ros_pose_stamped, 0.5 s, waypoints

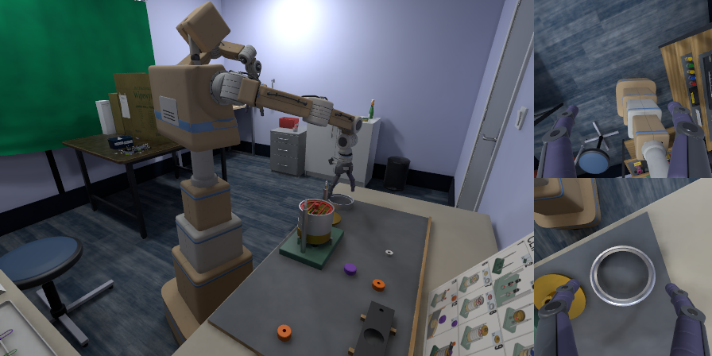R 431 -469 74, 0 -1 -100, 99 -14 0, 126, tips 0 -72 146, 0 71 147. L 411 149 353, 0 0 -100, 0 -100 0, 126, tips 0 75 146, 0 -74 147. Base. Camera -490 -1101 590, 57 72 -38, 78 -62 0
right_pose: {position: {x: 0.4313, y: -0.4689, z: 0.0745}, orientation: {x: 0.755, y: 0.655, z: -0.001, w: 0.003}}
right_gripper: {position: 0.1260}
right_thumb: {thumb_x: 0.0000, thumb_y: -0.0716, thumb_z: 0.1461}
right_index: {index_x: 0.0000, index_y: 0.0710, index_z: 0.1467}
left_pose: {position: {x: 0.4108, y: 0.1486, z: 0.3527}, orientation: {x: -1.000, y: 0.000, z: 0.001, w: 0.001}}
left_gripper: {position: 0.1261}
left_thumb: {thumb_x: 0.0000, thumb_y: 0.0746, thumb_z: 0.1460}
left_index: {index_x: 0.0000, index_y: -0.0741, index_z: 0.1465}
base: {forward: 0.0000, left: 0.0000, turn_left: 0.000}

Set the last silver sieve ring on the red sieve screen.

right_pose: {position: {x: 0.4296, y: -0.4689, z: 0.0381}, orientation: {x: 0.755, y: 0.655, z: 0.001, w: -0.001}}
right_gripper: {position: 0.1261}
right_thumb: {thumb_x: 0.0000, thumb_y: -0.0715, thumb_z: 0.1462}
right_index: {index_x: 0.0000, index_y: 0.0715, index_z: 0.1468}
left_pose: {position: {x: 0.4106, y: 0.1485, z: 0.3529}, orientation: {x: -1.000, y: 0.000, z: 0.001, w: 0.001}}
base: {forward: -0.0001, left: 0.0000, turn_left: 0.000}
